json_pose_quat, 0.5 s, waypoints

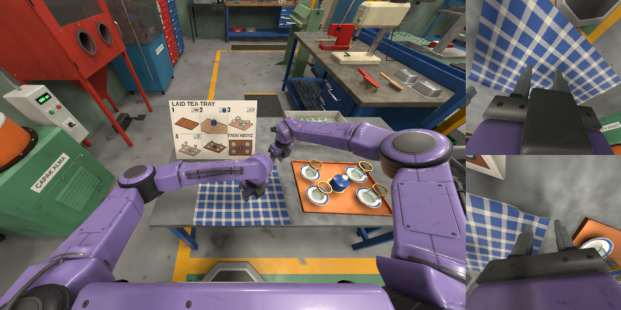R 595 -209 861, 3 0 -100, 47 -88 1, 44. L 408 -74 874, 4 0 -100, -46 89 -2, 45. Base. Head 0 50. Camera 127 0 1463, 64 0 -77, 0 -100 0
{"right": {"position": [0.595, -0.209, 0.861], "rotation": [0.002, 0.970, 0.241, 0.014], "gripper": 0.044}, "left": {"position": [0.408, -0.074, 0.874], "rotation": [0.021, -0.237, 0.971, -0.007], "gripper": 0.045}, "base": [0.000, 0.000, 0.000], "head": [0.002, 0.872]}

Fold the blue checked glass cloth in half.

{"right": {"position": [0.581, -0.210, 0.849], "rotation": [-0.001, 1.000, 0.013, 0.002], "gripper": 0.047}, "left": {"position": [0.334, -0.212, 0.849], "rotation": [0.000, -0.014, 1.000, -0.004], "gripper": 0.047}}
